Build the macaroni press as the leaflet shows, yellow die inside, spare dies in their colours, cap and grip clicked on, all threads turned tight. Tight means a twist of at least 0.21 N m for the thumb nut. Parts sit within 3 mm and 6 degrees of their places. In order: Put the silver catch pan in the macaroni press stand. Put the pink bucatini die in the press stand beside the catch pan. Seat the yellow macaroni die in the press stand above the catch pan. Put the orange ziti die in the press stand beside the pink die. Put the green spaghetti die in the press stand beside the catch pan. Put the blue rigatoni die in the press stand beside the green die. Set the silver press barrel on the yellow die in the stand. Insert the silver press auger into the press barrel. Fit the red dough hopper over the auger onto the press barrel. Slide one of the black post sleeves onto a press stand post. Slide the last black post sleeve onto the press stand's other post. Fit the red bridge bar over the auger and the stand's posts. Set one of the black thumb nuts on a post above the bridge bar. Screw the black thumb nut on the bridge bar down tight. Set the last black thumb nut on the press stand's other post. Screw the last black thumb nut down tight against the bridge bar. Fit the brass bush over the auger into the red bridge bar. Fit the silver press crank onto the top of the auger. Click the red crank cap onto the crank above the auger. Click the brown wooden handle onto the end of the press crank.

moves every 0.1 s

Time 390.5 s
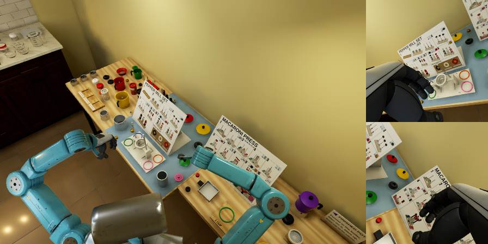C548 R525722387500600500544500590027t515526625i524568626m506568626e576692329 L418712396500600500466499406036t515478625i524428626m506428625e349701355

hold
R508505499500502500500 L508506501500501500500
R517511498500504500500 L518512500500502500500
R529518496500506500500 L531520501500504500500
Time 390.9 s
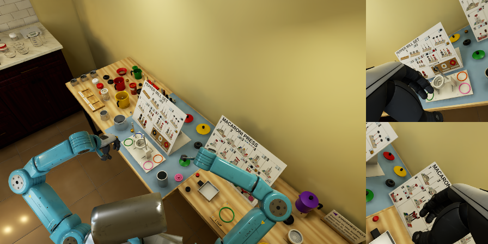C548 R530725387500600500547500588027t515526625i524568626m506568626e578694328 L423716396500600500464500407036t515478625i524428626m506428625e351701356

R539523495500508500500 L539526502500505500500
R545528495500509500500 L545530501500506500500
R546529495500510500500 L547531501500506500500e525499522
R547529494499510500500 L548532501500506499500e528500522
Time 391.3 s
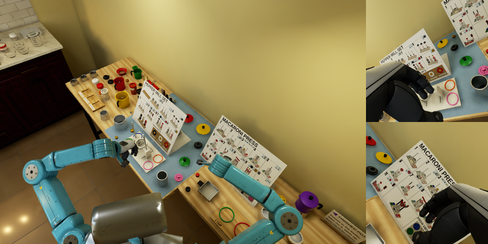C548 R548736384500600500559500581027t515526625i524568626m506568626e587703319 L441728397499600499457499410036t515478625i524428626m506428625e360701365

R547529493499511500500 L548532502500506499500e531503523
R547530494500511500500 L547532502500506499500e535505523
R546529495500510500500 L547532502501506500500
R545527494500510499500 L547532501501506500500
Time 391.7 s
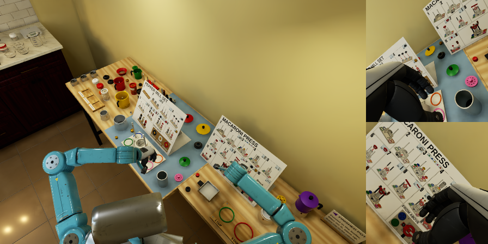C548 R568748382499600500570501571027t515526625i524568626m506568626e594713308 L461742397499600500449499414036t515478625i524428626m506428625e374702374

R542526494500509499500 L548532501500506499500
R534521496500507500500 L548532502500506499500
R523514497500505500500 L547532502500506499500e542511513
R512507498e500502494 L547532501500506499500
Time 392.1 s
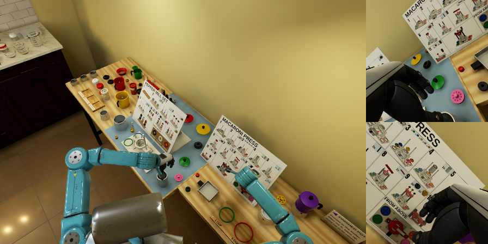C548 R580756380500600500577501564027t515526625i524568626m506568626e596719300 L481755398499600499442499419036t515478625i524428626m506428625e391708382

Re500498497 L547531502501506499500
L547531502501506500500
L547532502501506500500
L547532502500506499500
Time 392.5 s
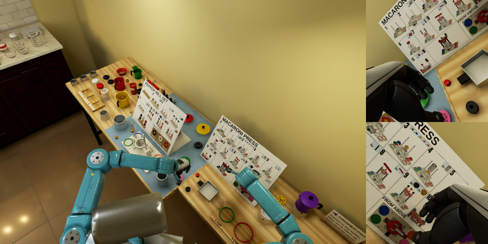C548 R581756380500600500577500564027t515526625i524568626m506568626e597718300 L501769398499600500435499424036t515478625i524428626m506428625e410715384

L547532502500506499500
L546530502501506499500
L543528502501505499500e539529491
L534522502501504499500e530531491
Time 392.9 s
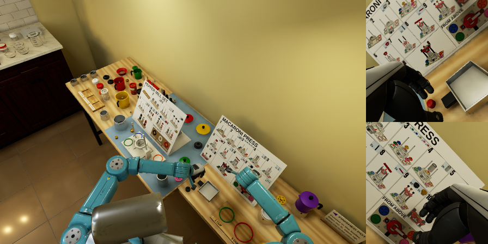C548 R581756380500600500577500564027t515526625i524568626m506568626e597718300 L520781398500600500429500429036t515478625i524428626m506428625e427725381

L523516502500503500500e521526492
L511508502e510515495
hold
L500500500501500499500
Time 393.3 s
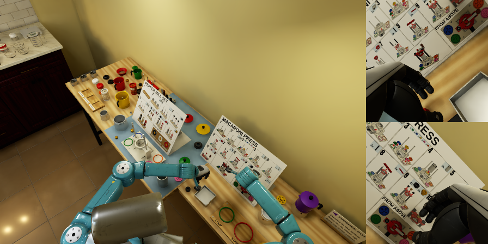C548 R581756380500600500577500564027t515526625i524568626m506568626e597718300 L524784399500600500428500431036t515478625i524428626m506428625e433732379

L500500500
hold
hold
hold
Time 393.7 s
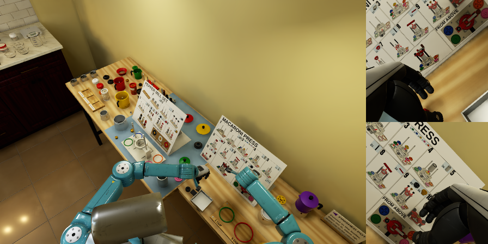C548 R581756380500600500577500564027t515526625i524568626m506568626e597718300 L524784399500600500428500431036t515478625i524428626m506428625e433732379

L495500495
L491500488
L485500481500499500500
L482500477
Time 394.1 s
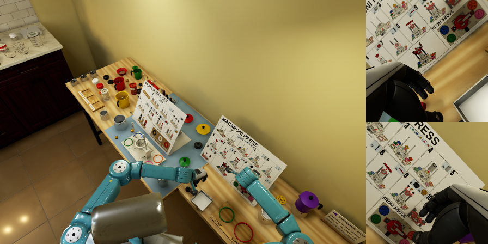C548 R581756380500600500577500564027t515526625i524568626m506568626e597718300 L520784393500600500428501430036t515478625i524428626m506428625e430732380

L483500479
L488500484499499501500
L494500491
hold
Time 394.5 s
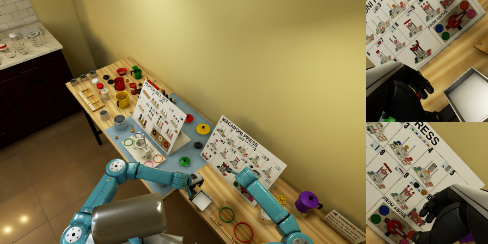C548 R581756380500600500577500564027t515526625i524568626m506568626e596718300 L516784387500600500429500430036t515478625i524428626m506428625e425733382

hold
hold
L499506498
L497512496e497504501
L496519495500501499500e496508501
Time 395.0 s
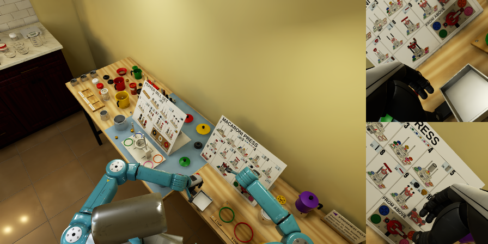C548 R581757380500600500577500564027t515526625i524568626m506568626e597718300 L515787386500600500429500430036t515478625i524428626m506428625e425734382

L496521496t500497500i500504500m500503500e496511500
L497521497t500494500i500506500m500505500e498511499
L499516498i500506500m500505500
L500509499t500495500i500506500m500505500
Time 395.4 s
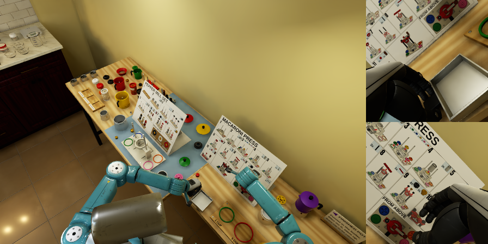C548 R581756380500600500577500564027t515526625i524568626m506568626e597718300 L514795385500600500428500430025t515473625i524434626m506432625e424738382

L501503500t500495500i500506500m500505500
Li500506500m501505500
Lt499500500i500501500m501505500
Lt500494499i499505499m500502499
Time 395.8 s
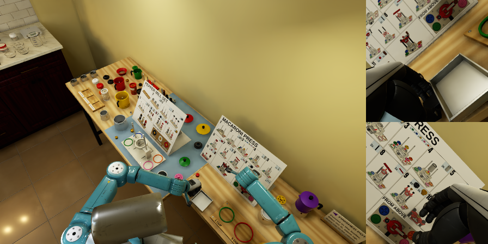C548 R581756380500600500577500564027t515526625i524568626m506568626e597718300 L514795385501600500428500430021t515472625i524437626m507436626e424738382

Lt501484495i498509497m499506497
Lt502474491i498513495m499510495
Lt503472490i498514495m499511495
Lt503473490i498515495m499512495
L499496500
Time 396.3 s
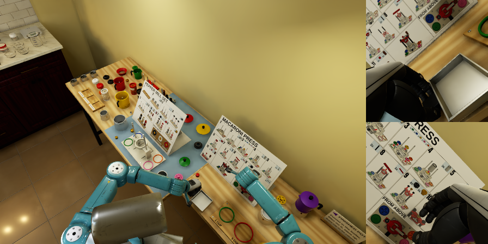C548 R581756380500600500577500564027t515526625i524568626m506568626e597718300 L514795385501600500428500430018t515470624i524438626m506437625e424738382

L498488501m500512495
L492479501500497500500
L482472500500493500500
L471468500500490500500
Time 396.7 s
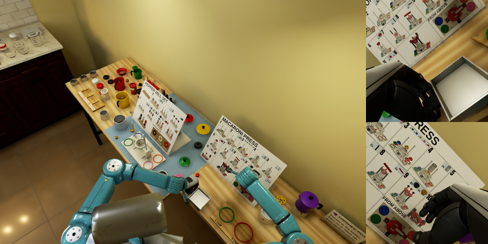C548 R581756380500600500577500564027t515526625i524568626m506568626e597718300 L509786385501600500433500426018t515470624i524438626m507437625e421734383

L462466502500487500500e473479506
L455468504500484500500e469479505
L452470505500483501500e467481503
L451473506499482501500e467482501
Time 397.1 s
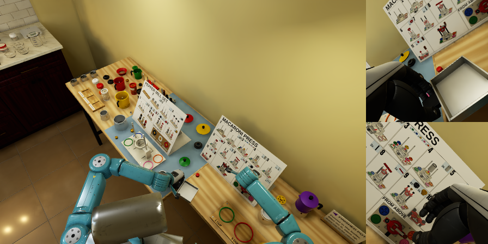C548 R581756380500600500577500564027t515526625i524568626m506568626e597718300 L490773387500600501451501413018t515470624i524438626m507437625e408727385

L450475508499482500500
L449477510499481500500
L449478513500480501500
L450480514500480501500
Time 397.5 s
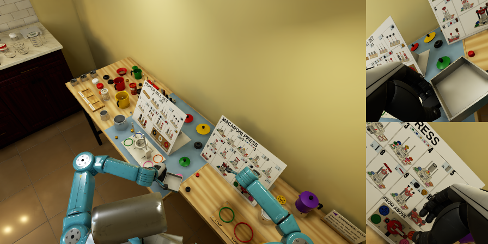C548 R581756380500600500577500564027t515526625i524568626m506568626e597718300 L469764392501600500476501403018t515470624i524438626m507437625e394721384

L450482516500480500500e465488491
L450485519499481500500
L451487521499481501500
L452489522500480501500e468486486
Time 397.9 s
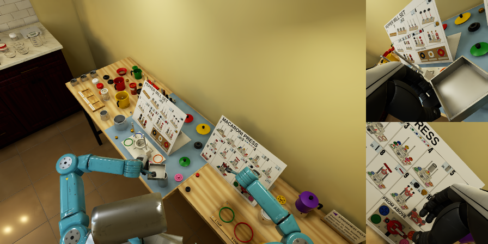C548 R581756380500600500577500564027t515526625i524568626m506568626e597718300 L449758400500600500504500400018t515470624i524438626m507437625e379718380

L454491524500480500500e471486485
L455494526500480500500e473493486
L455498528500481500500
L456502530500481500500
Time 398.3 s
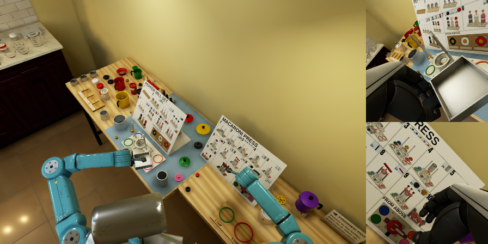C548 R581756380500600500577500564027t515526625i524568626m506568626e597718300 L430756411501600500532500405018t515470624i524438626m507437625e367715374

L457507532500481501500
L459514532500481501500
L462521532501482500500
L468530529501485500500t504473490
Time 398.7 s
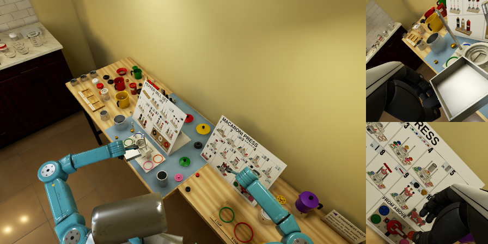C548 R581756380500600500577500564027t515526625i524568626m506568626e597718300 L413763425500600500556499417018t515470624i524438626m507437625e362719372

L475538524501488500500e498514500
L483544516501492500500e500516501
L491548510501495500500e500519501
L496544504e501518501
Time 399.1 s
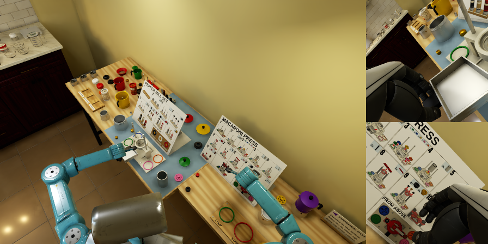C548 R581756380500600500577500564027t515526625i524568626m506568626e597718300 L407782431500600500565500424018t516470625i524437626m507437625e361726372

L499533501
L500519500
L501509500
hold
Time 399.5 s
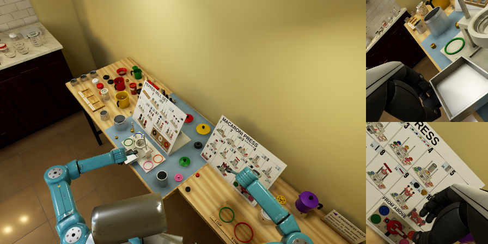C548 R581756380500600500577500564027t515526625i524568626m506568626e597718300 L407789431500600500565500424018t516470625i524437626m507437625e362730372

hold
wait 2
L506499504502500500500
L512499510505500499500
L518500514508500499500
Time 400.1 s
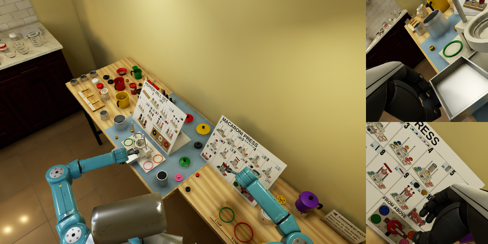C548 R581756380500600500577500564027t515526625i524568626m506568626e597718300 L409789433500600503565502424018t516470625i524437626m507437625e364731374

L520500516509500499500
L519502515507500500500
L515504512505500500500
L510505506
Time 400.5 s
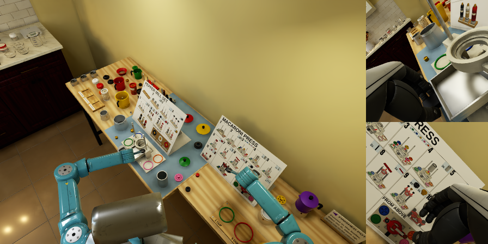C548 R581756380500600500577500564027t515526625i524568626m506568626e597718300 L417790439501599513565509424018t516470625i524437626m507437625e370733377

L506503502
L503502501499500498500
L501502501497500497500
L500503502496500496500
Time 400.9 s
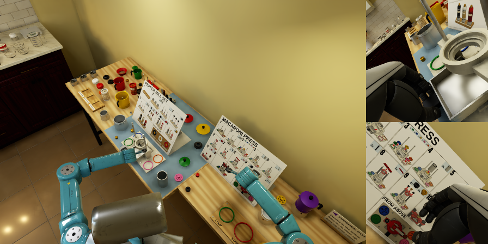C548 R581756380500600500577500564027t515526625i524568626m506568626e597718300 L418791440503599511565507424018t516470625i524437626m507437625e372734378

L500502502496500496500
L499501501497500497500
hold
hold
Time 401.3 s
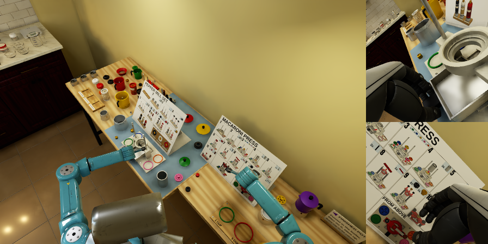C548 R581756380500600500577500564027t515526625i524568626m506568626e597718300 L418792441507600507565501424018t516470625i524437626m507437625e371734377

hold
L504500504
L509500507e510497505
L511500510
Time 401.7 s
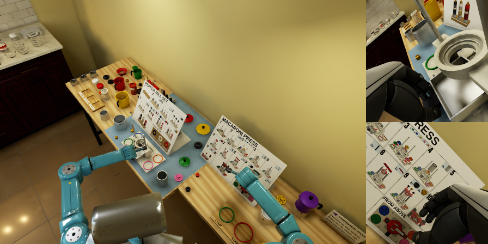C548 R581756380500600500577500564027t515526625i524568626m506568626e597718300 L421792442507600507565501424018t516470625i524437626m507437625e373734378

L511500510
L511500510
L510500509
L507499505
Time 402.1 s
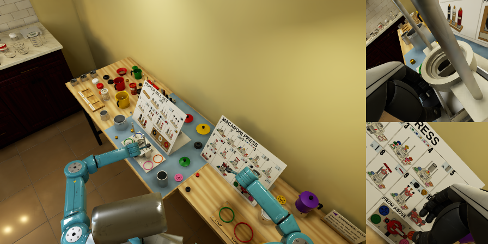C548 R581756380500600500577500564027t515526625i524568626m506568626e597718300 L425792446507600507565501424018t516470625i524437626m507437625e379734381

hold
L500499500
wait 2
R500499500 L500500500t502486496i499508498m499506498
R500498500 Lt501500500i500501500m500501500
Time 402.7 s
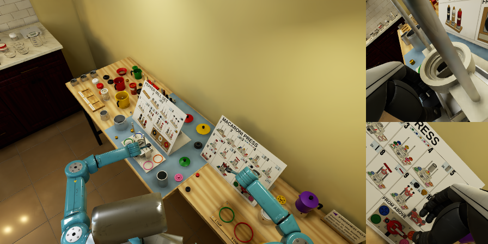C548 R581756380500600500577500564027t515526625i524568626m506568626e597718300 L425792446507600507565501424019t516471625i524437626m506437625e380734381

R500498500 Lt500501500i500499500m500499500
R500499500 L500498500t500501500i500498500m500498500
L500491500t500501500i500498500m500498500
L500481500t500499500i500500499m500500499
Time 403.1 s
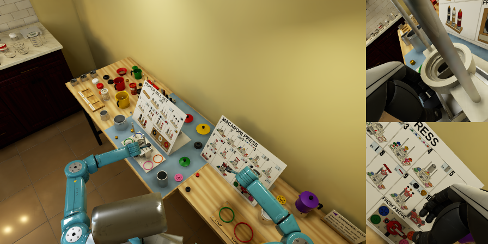C548 R581756380500600500577500564027t515526625i524568626m506568626e596718300 L425791446507600507565501424024t516473625i524435626m506435625e379733381

L500469500t500504500i500495500m500496500
L501461499t500502499i500496499m500497500
L503459494499501500500e499478500
L507462488499503501500t499500500e498478499
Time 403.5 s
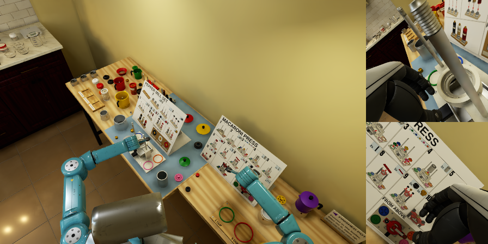C548 R581756380500600500577500564027t515526625i524568626m506568626e596718300 L426776446507600507565501424029t516475624i524431625m506432625e378727381

L513466479499504501500
L520469471499506501500i499500500
L526474466499508501500
L531480463499509501500
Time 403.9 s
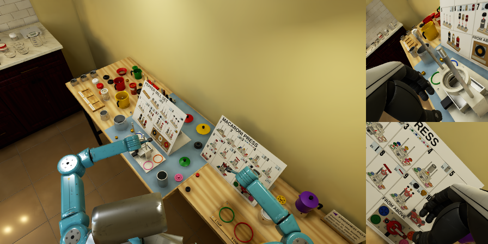C548 R581756380500600500577500564027t515526625i524568626m506568626e596718300 L433763434506600506558501418029t515475625i524431625m506432625e378720380

L536486463498509501500e517487504
L541490465498510501500e522481504
L544495469498510502500e527480504
L546499473498511502500e534481504
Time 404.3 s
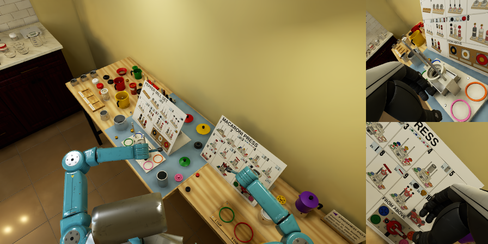C548 R581756380500600500577500564027t515526625i524568626m506568626e596718300 L450759420505600503546501411029t515475625i523431625m506432625e387713382

L548504477499511501500e537488504
L550508481499510501500e541496504
L551512486499510501500e543502503
L550516490499510501500
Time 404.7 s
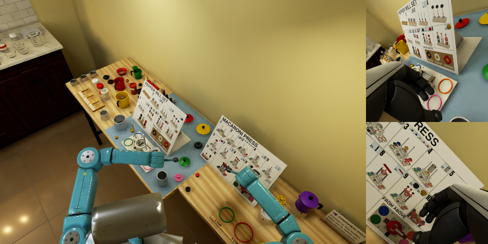C548 R581756380500600500577500564027t515526625i524568626m506568626e596718300 L470762411503600501532500405029t515475625i523431625m506432625e404711383

L548521495499509501500
L546527497499508501500
L538532500500507501500
L529534501500505500500
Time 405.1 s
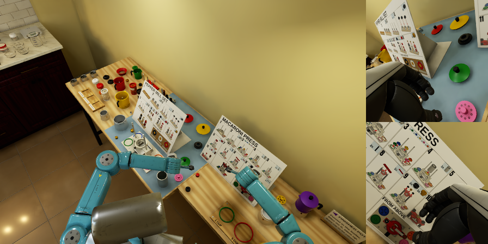C548 R581756380500600500577500564027t515526625i524568626m506568626e596718300 L489772409500600500520500402029t515475625i523431625m506432625e421717383

L517530501500503500500
L507524501
L502513500
hold
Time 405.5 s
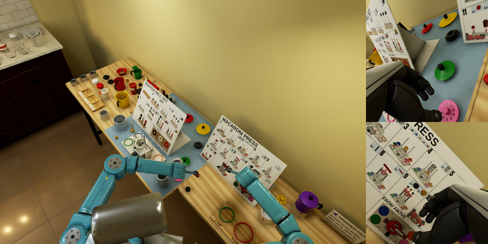C548 R581756380500600500577500564027t515526625i524568626m506568626e596718300 L493782410500600499518499402029t515475625i523431625m506432625e425723382

L500500500
hold
hold
L499506500
L499513500
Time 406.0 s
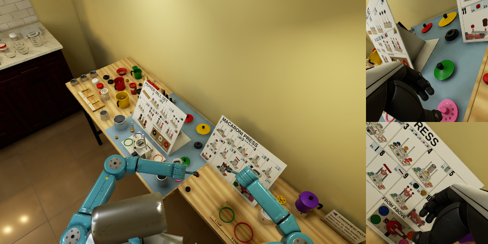C548 R581756380500600500577500564027t515526625i524568626m506568626e596718300 L493784409500600500518500402029t515475625i523431625m506432625e425724382

L499520500
L500523501t500496500i500502500m500503500
L500521500t500494500i500504500m500505500
L500516500t500494500i500504500
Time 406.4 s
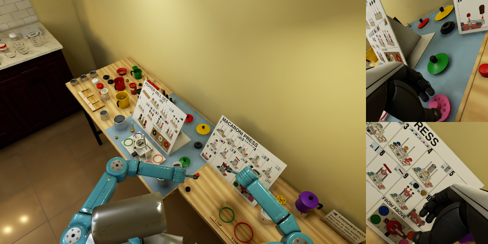C548 R581756380500600500577500564027t515526625i524568626m506568626e596718300 L493793410500600500518500402022t515471625i523434625m506435625e426729382

L500508500t500495500i500504500m500505500
L500503500t500495500i500504500m500505500
Lt500495500i500504500m500505500
Lt500495500i500504500m500505500
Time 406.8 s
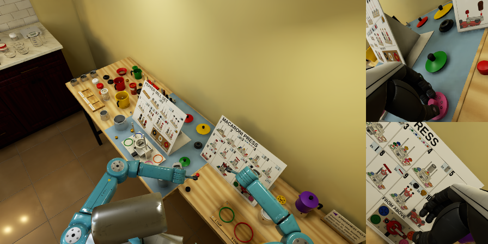C548 R581756380500600500577500564027t515526625i524568626m506568626e596718300 L493794410500600500518500402011t515466625i523438625m506441625e426731382

Lt500495500i500505500m500505500
Lt500499500i500505500m500501500
Lt500500499i500505500m500500499
Lt500494498i500501499m500503498
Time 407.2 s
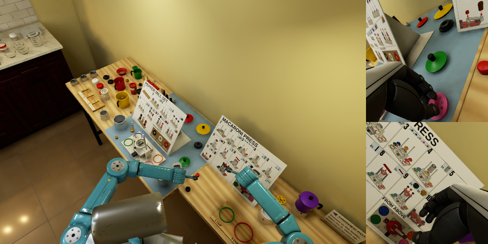C548 R581756380500600500577500564027t515526625i524568626m506568626e596718300 L493794410500600500518500402009t515466625i524443626m507442625e426730382

Lt501489497i500501499m500505498
hold
Li499503499
L500495500m499505498
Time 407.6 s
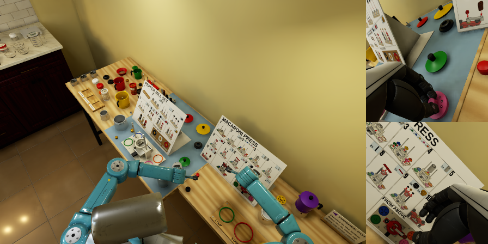C548 R581756380500600500577500564027t515526625i524568626m506568626e596718300 L493794410500600500518500402006t516463625i524441625m507442625e426731382

L500487501
L498478505500502499500
L495471510500505500500i499504498
L491470518500509500500e482480504
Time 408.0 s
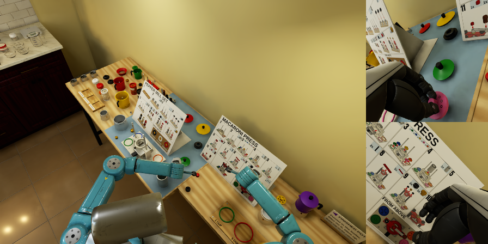C548 R581756380500600500577500564027t515526625i524568626m506568626e596718300 L492784413500600500513500401006t516463625i524441625m506443625e423726383

L487474524500513500500t500491497
L482481528500516500500t500492497
L479488528500518500500
L477494526500519500500
